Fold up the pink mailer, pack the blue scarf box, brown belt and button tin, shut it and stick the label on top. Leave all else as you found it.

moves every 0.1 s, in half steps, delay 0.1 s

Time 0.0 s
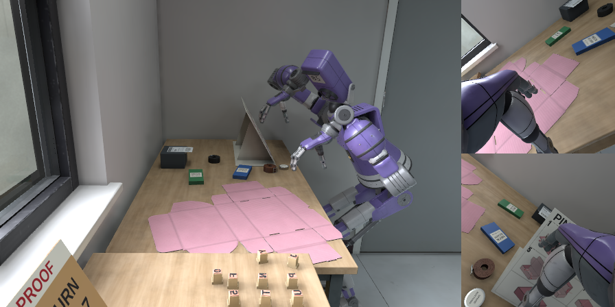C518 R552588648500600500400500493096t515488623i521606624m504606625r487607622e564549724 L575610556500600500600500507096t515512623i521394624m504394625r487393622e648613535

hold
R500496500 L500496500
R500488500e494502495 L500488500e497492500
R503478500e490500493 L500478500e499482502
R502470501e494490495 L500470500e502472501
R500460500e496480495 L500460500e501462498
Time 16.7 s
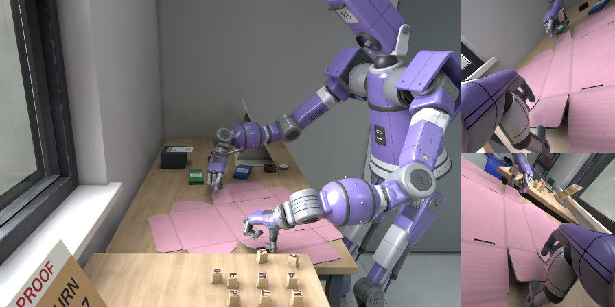C518 R492633550495597475484475405029t516517607i516577608m506544574r490540566e563588611 L522633466480597516574525437028t515483606i516423608m506456574r490460566e618586458

R513466466 L489464536507498506500
R515468458496502499500 L485470544t505498498
R516474450496506499500 L482476549504496501500
R516480450498508500500t501498501 L482480549502492500500t503503501
R511490467t500496502 L489490533t502505502
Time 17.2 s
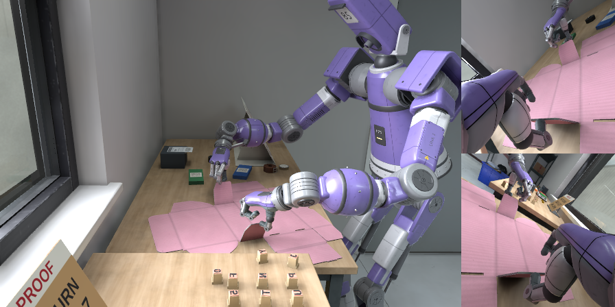C518 R495623539494596472481471406023t519522604i516577608m506544574r490540566e564589610 L518623477477596517575529441023t520478604i516423608m506456574r490460566e618587459

Rt499494502 Lt501506502
Rt499494502 L499504504t500506502
Rt498494502 Lt498505501
R502506498 Lt497504500
Rt499496501 L500500500t497502500
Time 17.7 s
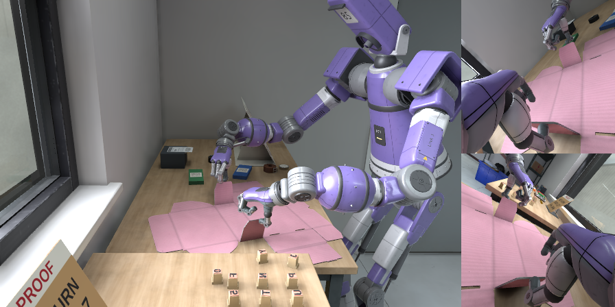C518 R495622539494596471481471406029t516517607i516577608m506544574r490540566e564589610 L518623478477596518576529441030t519485607i516423608m506456574r490460566e618587459

L500500500
Lt498501499
hold
R503510484498508498500 L493500513502494498500t499500499
R510510459497520493500 L483500535507480497500t499500499
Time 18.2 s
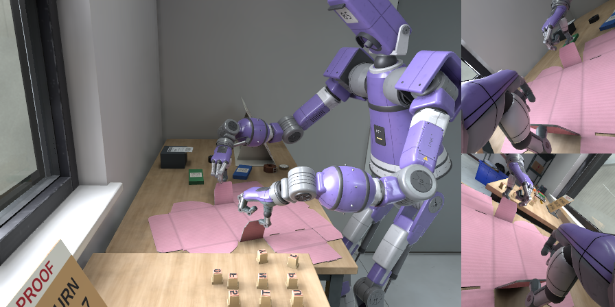C518 R495622538494596471479471407030t516515607i516577608m506544574r490540566e564590610 L517623479477596518577529443030t516485607i516423608m506456574r490460566e618588460

R515518444498530491500 L474506550507472493500
R515532444502532488500t500498500 L474516548506468491500t500500499
R512542451507532487500 L475526544503468486500
R506532458507532487500 L478532536501470484500t501500499
R507536467509532487500 L482538529502470482500
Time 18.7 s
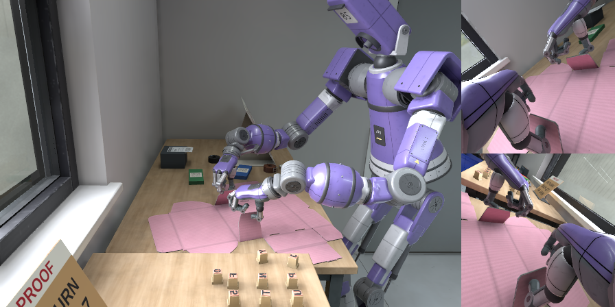C518 R499628524498597476451478416031t516515607i516577608m506544574r490540566e568595601 L511628491482597516592522468029t515484607i516423608m506456574r490460566e615592468

R503544474509530487500t499500499 L487546522504470482500t501500499
R502550482507528487500 L489550514503470486500
R498550489504528489500t499501499e508504481 L493552507504472489500
R500518492504518493500e497498493 L494518507504484493500
R502458488502500498500e485490501 L496460511501500496500
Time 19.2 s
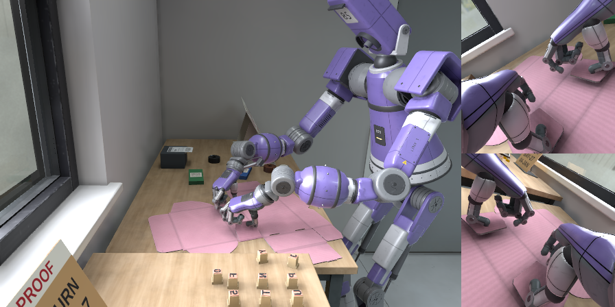C518 R500639520504598482430490429029t515516607i516577608m506544574r490540566e570596595 L509639494491598517599511491028t516483606i516423608m506456574r490460566e611595477

R508420489502488502500e478484508 L499420514496512499500
R512412500503480505500t501500500 L511412508494520501500t500501500
R524428523503476505500 L533428499494524501500
R539450551504476503500 L562450486494524501500
R552470568504478503500 L584470480496522501500
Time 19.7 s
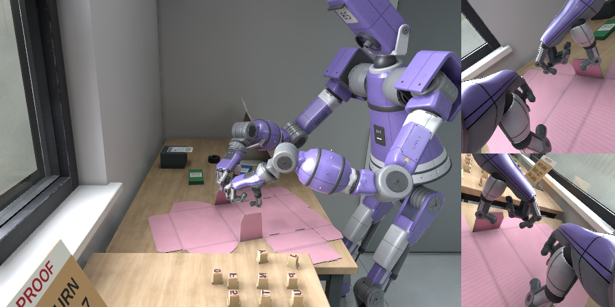C518 R505620524503599485443489419029t516516607i516577608m506544574r490540566e567593603 L516620495493599513596510475029t516483607i516423608m506456574r490460566e613591468

R556476575503478505500 L592476480496522501500
R556486575504480503500 L592486480496520501500
R556496575502480502500 L590494479498520502500
R558504577502480502500 L594504480498520502500
R558514575502480502500 L592514480496520501500
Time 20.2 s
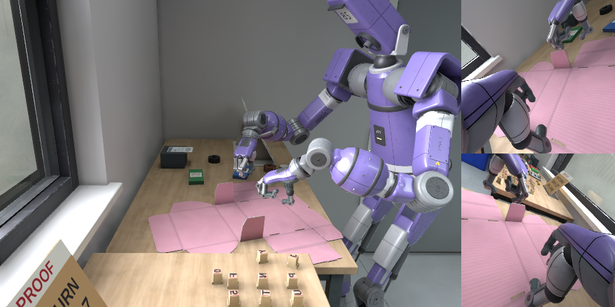C518 R520616544501599487459489409029t516516607i516577608m506544574r490540566e575593624 L540616489492599510590512457029t516484607i516423608m506456574r490460566e634591456

R558524575504480503500 L594524480496520499500
R557530573501480504500 L589530483498520500500
R557534571501480504500e559484571 L589534483496518501500
R559536573502482502500e562480568 L591536482496518501500
R554542568502484502500 L583542484498516502500
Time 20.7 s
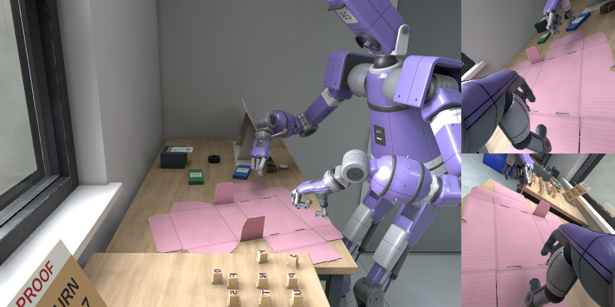C518 R536624564499599489477489403029t516516607i516577608m506544574r490540566e590589645 L565624484492599507580511441029t516484607i516423608m506456574r490460566e658584448

R545554558502488502500 L573554484498512502500
R532560543502492500500 L554562486498508500500
R519560528 L535562491
R509554514 L517554495
R505546505 L506546499
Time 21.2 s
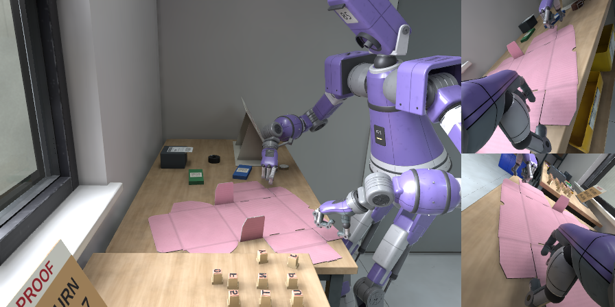C518 R544639574499599489483489402029t516516607i516577608m506544574r490540566e600587652 L578639481492599507576511436029t516484607i516423608m506456574r490460566e670581448

R503532495 L498530508
R506514483502500500500 L493512517498500500500
R509504475 L491504523
R510504471502500500500 L489504526498500498500
R507504477 L491504523
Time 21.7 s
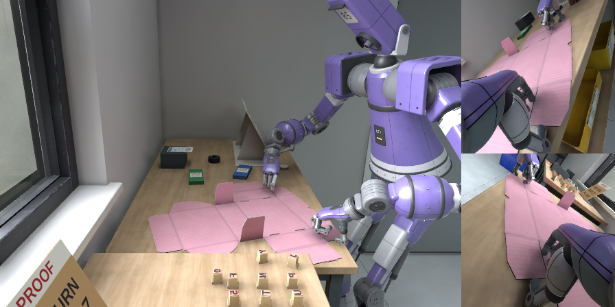C518 R545642571498600492484491402030t515515607i516577608m506544574r490540566e600590649 L576642485493600505576508436030t515485607i516423608m506456574r490460566e668585451

R505504485
R504504489498502498500t502503499 Lt503497499
Rt503505499 Lt504496499
Rt504505499 Lt504495499
Rt505506498
R504502489496500499500 L496502509504498503500t505494498
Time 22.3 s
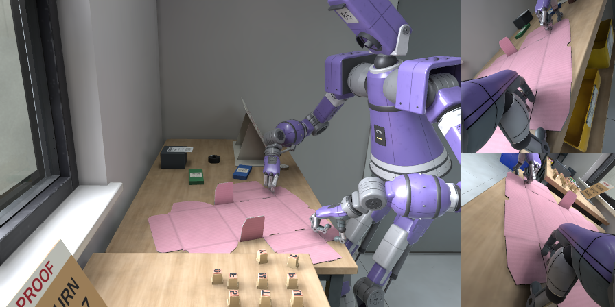C518 R545642570498600493483492402032t513513608i516577608m506544574r490540566e600590648 L576642486494600504576508436032t513487608i516423608m506456574r490460566e667585451

R505494487492500500500t505507498 L496496509507498506500t505493498
R507488487488502500500 L498488510511500508500
R507480487484502501500t506507497 L498480510512500511500t506493497
R506472489481502502500t506508496 L498472510514498513500t506492496
R508470489479502502500t507509495 L500470512513498515500
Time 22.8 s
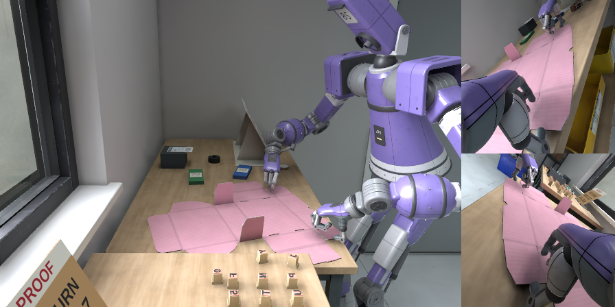C518 R545638570496599483484483403031t514514609i516577608m506544574r490540566e602589651 L576639485486598511575517436031t514486608i516423608m506456574r490460566e670582450

R509466486481502502500 L496466518514498513500t507492495
R511464478484502501500t507508495 L495464524512498511500
R512464470488502500500t506506496 L492464531511498508500
R516468460492502498500 L488466538
R517472455496504497500t504500499 L485472546504496501500
